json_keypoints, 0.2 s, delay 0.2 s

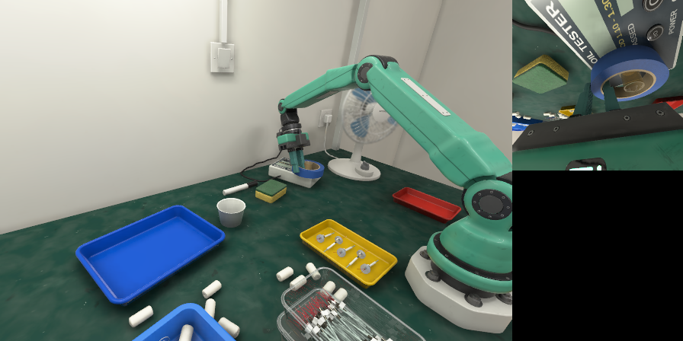R 499 -72 67, -47 7 -88, -1 -100 -7, 21. Camera -23 566 409, 70 -59 -41, -63 -78 6
{"arm": {"points": [555.2, -80.1, 173.3, 499.6, -51.6, 68.8, 499.0, -92.6, 66.0]}}

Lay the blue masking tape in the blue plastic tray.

{"arm": {"points": [559.9, -80.8, 181.9, 504.5, -46.4, 77.8, 503.7, -98.9, 74.2]}}
